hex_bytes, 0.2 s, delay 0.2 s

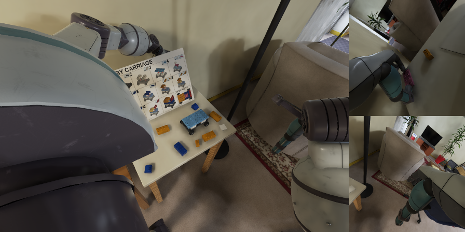R 382 457 246, 0 100 0, 85 0 52, 119, tips 21 -14 152, 30 130 154, 6 130 155. L -31 698 949, -4 97 24, -97 3 -25, 33, tips 23 -21 137, 24 -95 138, 9 -54 93. Base. Head 58 53. Camera 1457, 0 80 60, 100 0 0

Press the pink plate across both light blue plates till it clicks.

800800800800800800000800800800800800800800800800800800800800800800CA68017E37FD80181B7FB8008017D6800800800800800
